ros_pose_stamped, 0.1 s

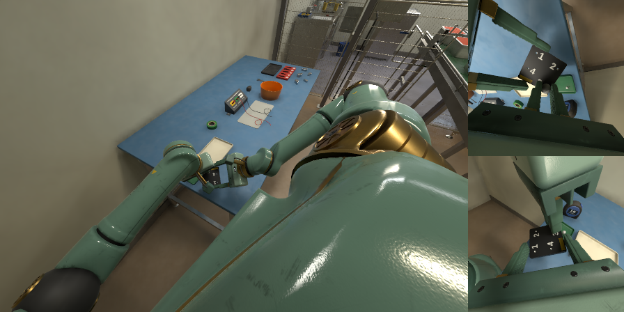R 345 -248 105, 69 42 -59, 70 -58 41, 70. L 387 -225 117, 23 -36 -90, 44 87 -24, 17. Camera 89 -58 605, 41 -48 -78, -75 -66 0
right_pose: {position: {x: 0.3448, y: -0.2475, z: 0.1054}, orientation: {x: -0.765, y: -0.457, z: -0.454, w: 0.005}}
right_gripper: {position: 0.0696}
left_pose: {position: {x: 0.3871, y: -0.2247, z: 0.1166}, orientation: {x: 0.205, y: 0.954, z: -0.157, w: 0.153}}
left_gripper: {position: 0.0172}

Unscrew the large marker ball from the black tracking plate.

right_pose: {position: {x: 0.3449, y: -0.2470, z: 0.1056}, orientation: {x: -0.764, y: -0.457, z: -0.455, w: 0.005}}
right_gripper: {position: 0.0596}
left_pose: {position: {x: 0.3868, y: -0.2242, z: 0.1161}, orientation: {x: -0.034, y: 0.975, z: -0.189, w: 0.109}}
left_gripper: {position: 0.0002}
